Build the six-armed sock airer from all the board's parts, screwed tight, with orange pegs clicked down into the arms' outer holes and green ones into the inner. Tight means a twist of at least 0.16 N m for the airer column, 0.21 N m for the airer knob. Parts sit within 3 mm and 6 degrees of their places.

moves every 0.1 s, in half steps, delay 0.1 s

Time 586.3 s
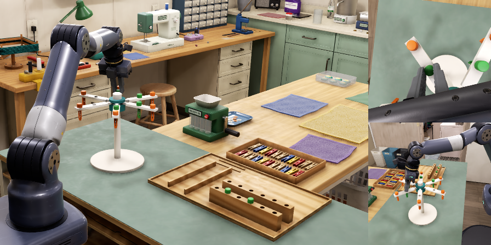C521 R446659745508595531596500473017e424592645

hold
hold
R500506496
R500516496
R502522495
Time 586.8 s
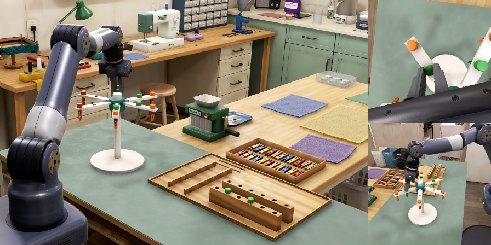C521 R446659745508595531596500473017e424592645

R502530495
R501532493496500502500
R501528493
R501508493
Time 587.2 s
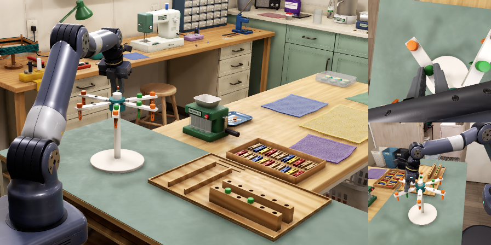C521 R446660745509594534596501474017e424592644

R501492493
R502488495
hold
hold
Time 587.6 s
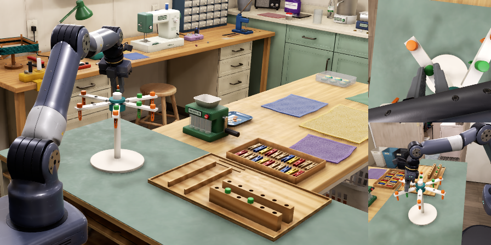C521 R446659745508595531596501474017e424593645

hold
R500498496
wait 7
R501498497500500500513
hold
